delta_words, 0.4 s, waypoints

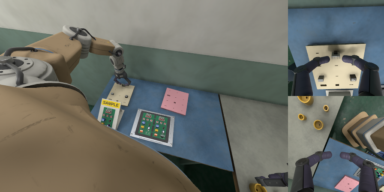R 418 454 -29, 0 100 0, -99 0 -14, 18, tips 0 -18 130, 0 17 131. L -165 621 539, 0 100 0, 97 0 -22, 29, tips 0 23 130, 0 -23 130. Base. Head 40 55. Camera 655, 0 82 57, 100 0 0

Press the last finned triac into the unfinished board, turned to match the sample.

R close 1t500500500i500500500 L right 1 down 6 tipaway 0i500500500 B500500500 E499500
